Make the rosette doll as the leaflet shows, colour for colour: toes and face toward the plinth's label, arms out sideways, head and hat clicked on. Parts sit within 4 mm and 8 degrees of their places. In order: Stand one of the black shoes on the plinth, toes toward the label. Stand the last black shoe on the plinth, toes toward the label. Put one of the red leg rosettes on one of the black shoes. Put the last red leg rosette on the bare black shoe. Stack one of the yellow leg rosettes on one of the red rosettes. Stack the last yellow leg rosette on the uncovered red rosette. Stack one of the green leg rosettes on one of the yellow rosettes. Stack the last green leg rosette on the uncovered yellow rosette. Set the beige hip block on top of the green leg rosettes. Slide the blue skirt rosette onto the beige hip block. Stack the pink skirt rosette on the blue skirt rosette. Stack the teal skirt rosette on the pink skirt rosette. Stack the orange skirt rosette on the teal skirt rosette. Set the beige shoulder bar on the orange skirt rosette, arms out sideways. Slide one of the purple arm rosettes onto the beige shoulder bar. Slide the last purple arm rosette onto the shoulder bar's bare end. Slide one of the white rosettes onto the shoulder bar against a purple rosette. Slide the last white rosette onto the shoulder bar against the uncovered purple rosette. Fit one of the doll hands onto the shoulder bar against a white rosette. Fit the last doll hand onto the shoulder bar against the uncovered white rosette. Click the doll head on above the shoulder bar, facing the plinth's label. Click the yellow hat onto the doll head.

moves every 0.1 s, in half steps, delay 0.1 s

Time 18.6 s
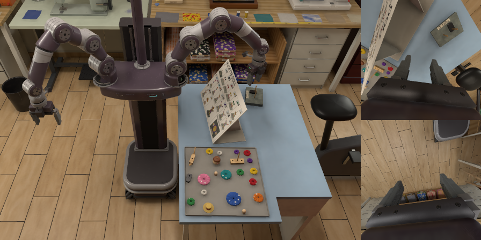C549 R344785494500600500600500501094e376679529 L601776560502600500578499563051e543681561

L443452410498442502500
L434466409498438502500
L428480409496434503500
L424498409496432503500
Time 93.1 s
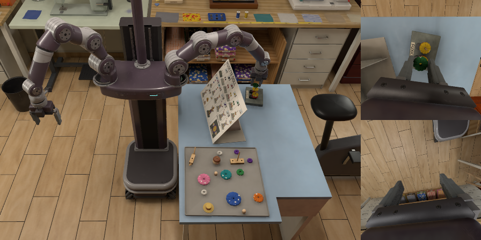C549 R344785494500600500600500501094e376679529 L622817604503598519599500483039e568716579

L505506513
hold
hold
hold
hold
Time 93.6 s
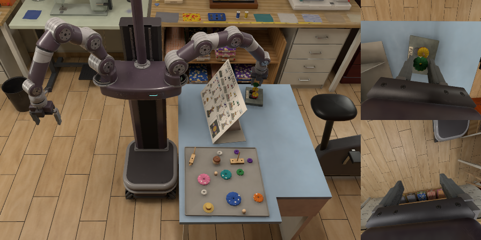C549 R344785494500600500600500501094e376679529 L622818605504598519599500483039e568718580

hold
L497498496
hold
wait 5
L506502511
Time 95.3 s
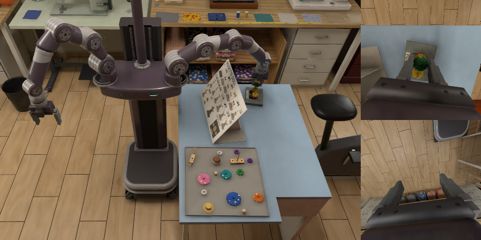C549 R344785494500600500600500501094e376679529 L625823609503598520599500483039e570724583

L500526498
L498526498
L498518500
L498510500
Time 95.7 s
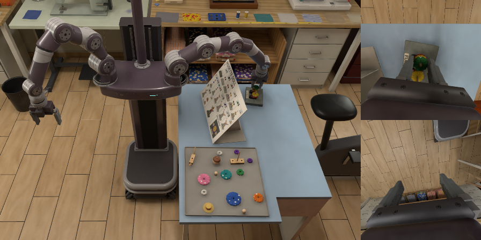C549 R344785494500600500600500501094e376679529 L625828609503598520599500483039e571728583

hold
hold
L498498498500498500514
L498498498500498500510
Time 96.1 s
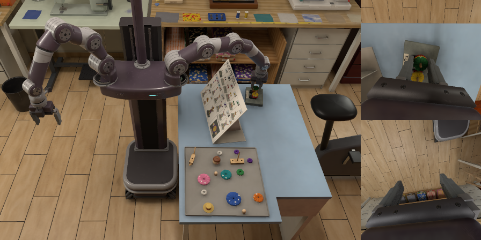C549 R344785494500600500600500501094e376679529 L625829609503598520599500483044e571729583

L500498500500500500500
hold
L498494500
L498484498
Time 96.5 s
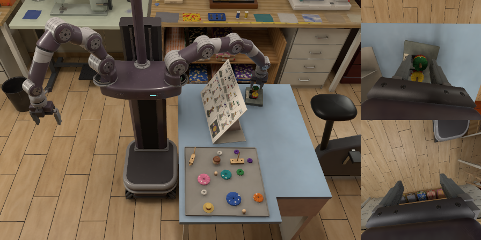C549 R344785494500600500600500501094e376679529 L625828609503598520599500483049e571729583

L497472496
L497452484
L493438465498502500500
L486446433496506501500
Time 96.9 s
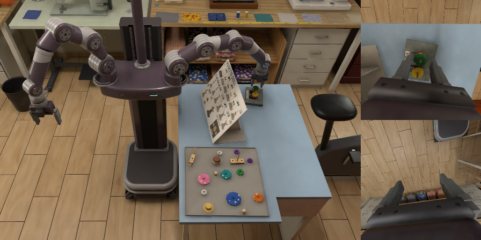C549 R344785494500600500600500501094e376679529 L625820606504598519599500483049e570721581

L482466404495508503503
L479482388495508503500
L480490384495506503500
L480492384494506501500
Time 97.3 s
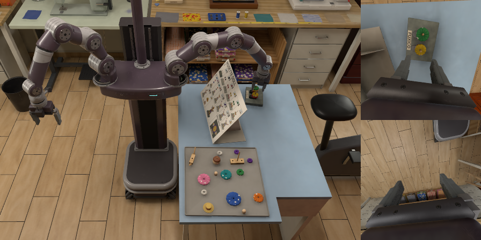C549 R344785494500600500600500501094e376679529 L621815585504599516598500478052e568712570

L483488385492508502500
L484482385492508502500
L485476387494508499503
L485474387494506499500
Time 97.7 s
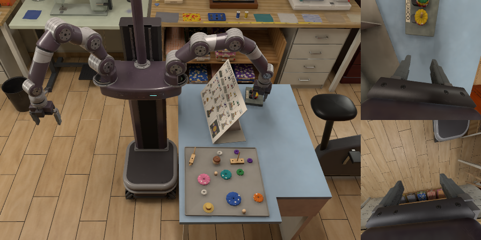C549 R344785494500600500600500501094e376679529 L619812562505599512596499473055e566707558

L487470386491506498500
L488466390491506498500
L490464392493506497500
L492460389493506497500
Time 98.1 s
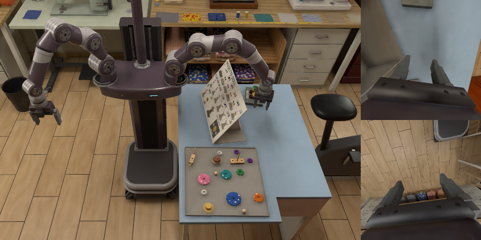C549 R344785494500600500600500501094e376679529 L616804536507599507595495469055e562703547

L492458391493506495503
L492456393493506495500
L492456391493506495500
L488460390493506497500
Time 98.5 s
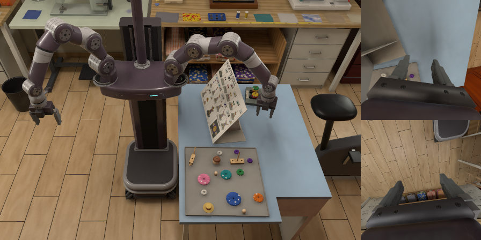C549 R344785494500600500600500501094e376679529 L615797517511599504593491465058e557700537

L486464391493506497500
L478474392493506497500
L470482394494506499503
L458496396496508503500
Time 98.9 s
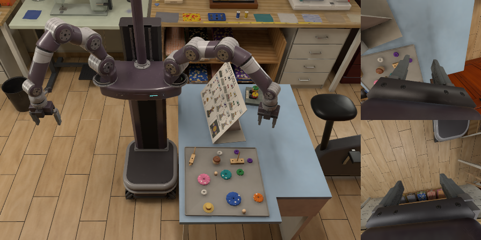C549 R344785494500600500600500501094e376679529 L611791494512599500592488462058e553700527

L449508400497508505504
L436530417499508506500
L429546431500510508505
L425560442500510510500
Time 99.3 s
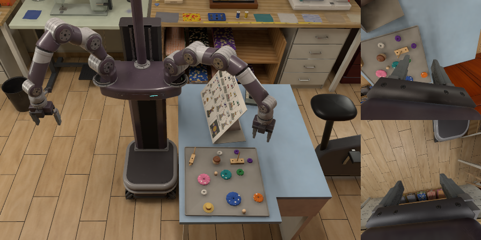C549 R344785493500600500600500501094e376679529 L599797476508600499590492456063e549705516

L430570449500508510500
L437584454502506510500
L449592459502506508500
L463596467
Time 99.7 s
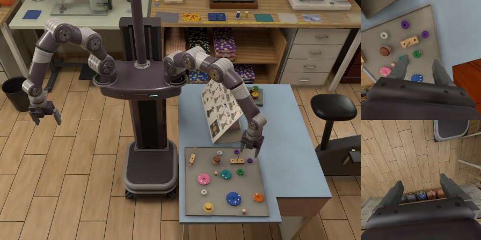C549 R344785494500600500600500501094e376679529 L586813465502600501588499452063e548716507

L472596475498502502500
L484584483
L493568487
L496548493498500500500
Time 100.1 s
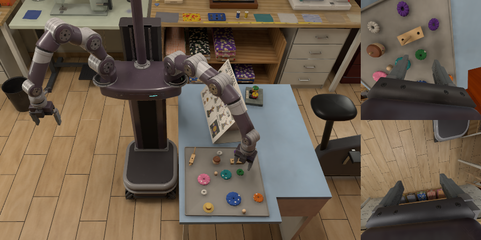C549 R344785494500600500600500501094e376679529 L582833460500600501587500451063e548731502

L498528498
L500512500
hold
hold
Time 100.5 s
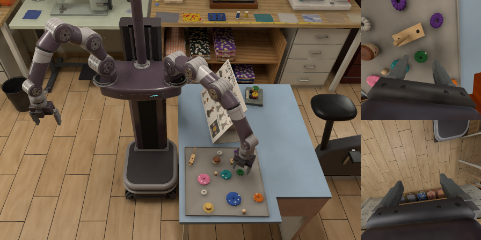C549 R344785494500600500600500501094e376679529 L582835460500600500587500451063e548734502

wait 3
L499498504
hold
hold
L500498502
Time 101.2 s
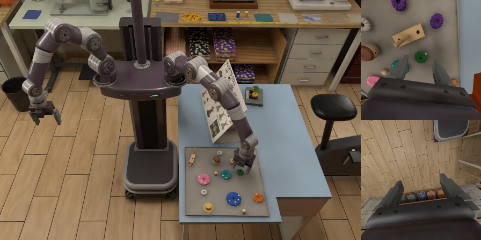C549 R344785494500600500600500501094e376679529 L582835460500600500587500451063e548734502

hold
L500500502500500500493
L500506502
L498516502500500500497
L498526502
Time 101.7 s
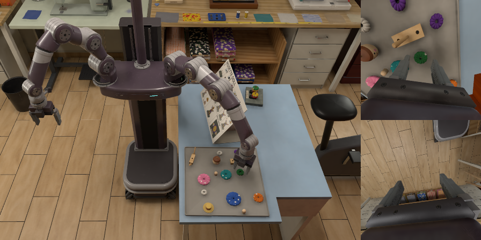C549 R344785494500600500600500501094e376679529 L582838461500600500587500451053e548736502

L498528502
L500522502
L500514502
hold
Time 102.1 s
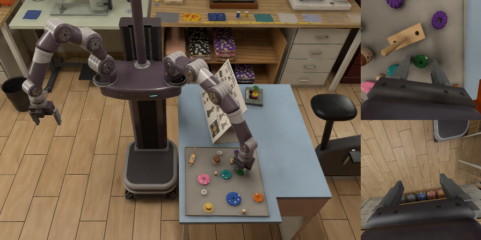C549 R344785494500600500600500501094e376679529 L582842460500600500587500451053e549740501

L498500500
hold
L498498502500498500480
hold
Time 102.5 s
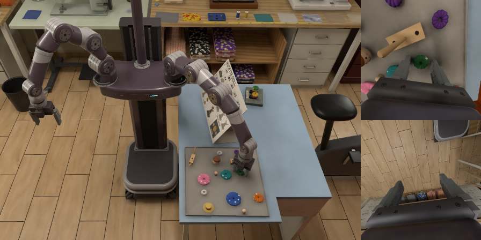C549 R344785494500600500600500501094e376679529 L582842460500600500588500452047e549741501

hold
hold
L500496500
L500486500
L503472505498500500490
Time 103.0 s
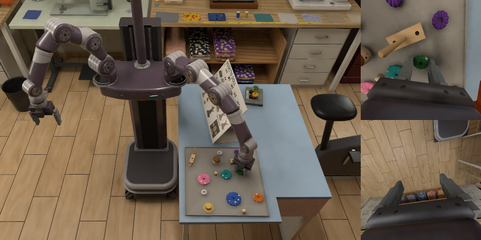C549 R344785494500600500600500501094e376679529 L583841460500600500588500452039e549740501

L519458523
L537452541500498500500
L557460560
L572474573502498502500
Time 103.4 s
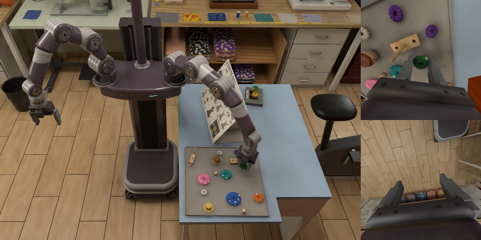C549 R344785494500600500600500501094e376679529 L589833467500600499588500453039e552732506

L578484582502496502500
L578488582
L573488587500496498500
L564488593500496500500
